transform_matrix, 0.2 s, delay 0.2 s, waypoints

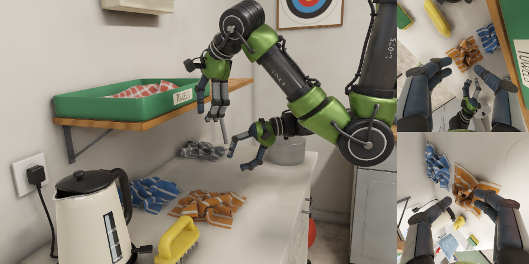R 466 47 123, 61 36 -71, -66 -27 -70, 40, tips 0 -29 146, 12 28 146, -12 28 146. L 473 247 320, 24 0 -97, 79 -58 20, 40, tips 0 29 145, 12 -28 146, -12 -28 146. Base. Camera 136 955 482, 44 -86 -26, -89 -44 -5
right matrix: 0.446 -0.657 0.607 0.466 -0.892 -0.273 0.360 0.047 -0.071 -0.702 -0.708 0.123; gripper: 0.040; thumb: 0.000 -0.029 0.146; index: 0.012 0.028 0.146; middle: -0.012 0.028 0.146
left matrix: 0.561 0.792 0.240 0.473 0.816 -0.578 0.000 0.247 0.139 0.196 -0.971 0.320; gripper: 0.040; thumb: 0.000 0.029 0.145; index: 0.012 -0.028 0.146; middle: -0.012 -0.028 0.146
base: 0.000 0.000 0.000

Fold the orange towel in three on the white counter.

right matrix: 0.257 -0.834 0.489 0.464 -0.963 -0.178 0.203 0.039 -0.082 -0.523 -0.849 0.105; thumb: 0.000 -0.030 0.145; index: 0.012 0.028 0.147; middle: -0.012 0.028 0.147
left matrix: 0.495 0.849 0.183 0.460 0.864 -0.504 0.005 0.251 0.097 0.156 -0.983 0.250; thumb: 0.000 0.030 0.145
